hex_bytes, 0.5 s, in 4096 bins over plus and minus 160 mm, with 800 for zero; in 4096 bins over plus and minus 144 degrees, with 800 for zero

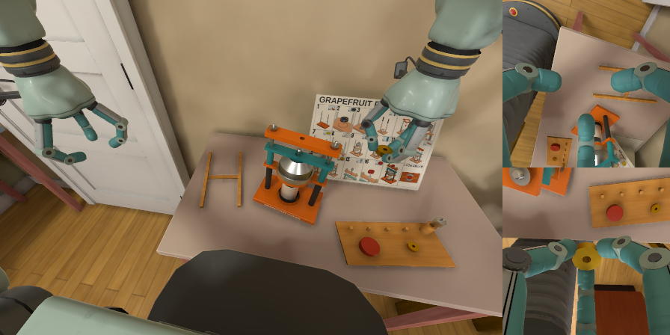R 264 262 292, 1 100 1, 80 0 -60, 23, tips 0 -19 146, 17 10 146, -17 9 146. L -300 263 294, 1 100 0, -63 0 78, 50, tips 0 33 133, 28 -16 134, -28 -16 134. Base. Camera 600, 0 73 68, 100 -1 0

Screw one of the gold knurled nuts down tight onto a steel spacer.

82183680E8047FE800F228008008008008008008008008007D37D57EC7FD803800A688008008008008008008008008007D4960825
